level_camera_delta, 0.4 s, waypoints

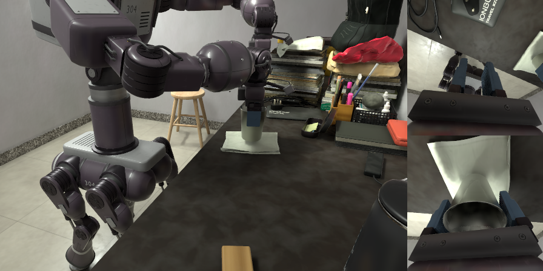R 150 334 886, 1 100 1, -9 1 -100, 79. L 213 234 1155, 0 100 0, -8 0 -100, 28. Camera 1172, 0 41 91, 100 0 0

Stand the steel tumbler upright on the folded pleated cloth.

R500511500500501500494 L500500500500500500500
